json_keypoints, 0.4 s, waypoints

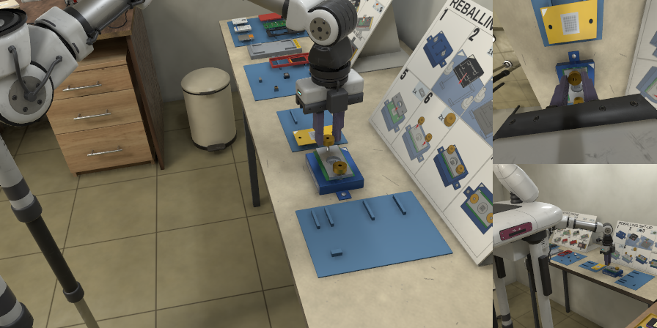R 762 -80 67, -1 0 -100, 100 -1 -1, 25. Base. Camera 459 -745 574, 16 77 -61, 96 -27 -9
{"arm": {"points": [762.5, -80.6, 187.1, 739.6, -80.2, 67.2, 784.2, -80.7, 67.0]}, "base": [0.0, 0.0, 0.000]}

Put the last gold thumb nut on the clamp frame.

{"arm": {"points": [763.0, -80.5, 184.9, 745.3, -80.2, 65.0, 779.6, -80.7, 64.8]}, "base": [0.1, 0.0, 0.000]}
